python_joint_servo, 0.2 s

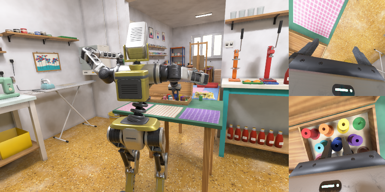R joints 72 42 -78 97 -126 81 68, 547 -209 62, 41 -10 -91, -23 -97 0, 30. L joints -34 130 42 104 121 -83 38, 413 280 243, 0 0 -100, 0 100 0, 110. Torso joints 365. Base. Camera -854 -284 399, 94 26 -23, 26 -97 -5
right.servo_j([1.257, 0.739, -1.366, 1.694, -2.204, 1.417, 1.189])
right.gripper.move(0.030)
left.servo_j([-0.599, 2.265, 0.739, 1.821, 2.115, -1.450, 0.660])
left.gripper.move(0.110)
torso.move(0.365)
base.move(0.000, 0.000, 0.000)

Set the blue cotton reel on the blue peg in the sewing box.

right.servo_j([1.248, 0.738, -1.370, 1.693, -2.212, 1.408, 1.193])
right.gripper.move(0.026)
